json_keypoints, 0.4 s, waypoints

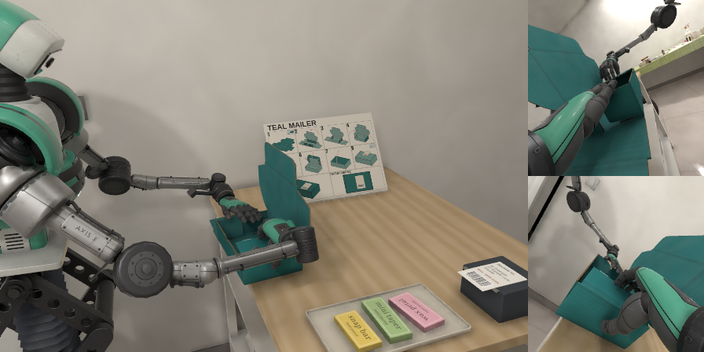R 524 -57 69, -3 53 -85, -6 85 53, 73, tips 15 3 124, 21 91 126, 4 93 126, -13 91 122, -28 93 108. L 486 167 7, -1 -60 -80, -28 77 -57, 30, tips 56 -104 75, 26 -144 97, 4 -153 102, -18 -145 98, -40 -123 85. Base. Camera 271 -985 624, 25 91 -35, 96 -28 -5
{"right": {"points": [527.0, -120.3, 170.4, 526.5, -96.2, 43.9, 520.7, -17.3, 93.3], "thumb": [14.8, 3.4, 124.2], "index": [21.1, 90.9, 125.6], "middle": [3.8, 92.6, 125.6], "ring": [-12.5, 90.7, 121.9], "little": [-27.9, 92.5, 108.1]}, "left": {"points": [487.0, 238.9, 103.5, 478.8, 186.7, -7.1, 492.6, 148.3, 21.2], "thumb": [56.5, -103.5, 74.6], "index": [26.5, -143.6, 96.9], "middle": [4.0, -152.9, 102.2], "ring": [-17.9, -144.9, 97.5], "little": [-40.0, -122.6, 85.2]}, "base": [0.0, 0.0, 0.000]}

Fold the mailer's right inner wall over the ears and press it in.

{"right": {"points": [529.8, -111.2, 167.0, 528.5, -93.6, 41.4, 524.4, -20.2, 78.8], "thumb": [14.8, 12.5, 124.2], "index": [20.8, 88.0, 125.5], "middle": [3.8, 91.0, 125.1], "ring": [-12.5, 86.7, 121.9], "little": [-28.0, 88.5, 109.1]}, "left": {"points": [487.6, 238.0, 94.0, 475.4, 186.8, -16.8, 490.5, 147.6, 11.2], "thumb": [56.5, -102.5, 74.6], "index": [26.2, -143.8, 96.7], "little": [-40.8, -118.0, 90.1]}, "base": [0.0, -0.1, 0.000]}
